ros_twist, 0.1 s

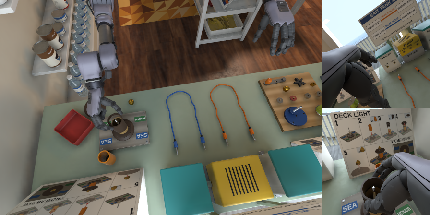R 517 -332 143, 39 46 -80, 76 -65 0, 52, tips 15 13 125, 23 80 126, 5 80 126, -12 41 57, -27 38 52. L 395 265 267, 38 -9 -92, -92 -2 -38, 96, tips 15 12 123, 26 -105 124, 5 -106 125, -16 -106 122, -40 -102 103. Base. Camera 779 -176 740, -42 5 -91, 19 98 -4

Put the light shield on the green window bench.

right_twist: {linear: {x: -0.009, y: -0.006, z: 0.223}, angular: {x: 0.00, y: 0.00, z: 0.00}}
right_gripper: {position: 0.037}
right_thumb: {thumb_x: 0.000, thumb_y: 0.000, thumb_z: 0.000}
right_index: {index_x: 0.000, index_y: 0.000, index_z: 0.000}
right_middle: {middle_x: 0.000, middle_y: 0.000, middle_z: 0.000}
right_ring: {ring_x: 0.000, ring_y: 0.000, ring_z: 0.000}
right_little: {little_x: 0.000, little_y: 0.000, little_z: 0.000}
left_twist: {linear: {x: 0.000, y: 0.000, z: 0.000}, angular: {x: 0.00, y: 0.00, z: 0.00}}
left_gripper: {position: 0.096}
left_thumb: {thumb_x: 0.000, thumb_y: 0.000, thumb_z: 0.000}
left_index: {index_x: 0.000, index_y: 0.000, index_z: 0.000}
left_middle: {middle_x: 0.000, middle_y: 0.000, middle_z: 0.000}
left_ring: {ring_x: 0.000, ring_y: 0.000, ring_z: 0.000}
left_little: {little_x: 0.000, little_y: 0.000, little_z: 0.000}
cmd_vel: {linear: {x: 0.000, y: 0.000}, angular: {z: 0.00}}
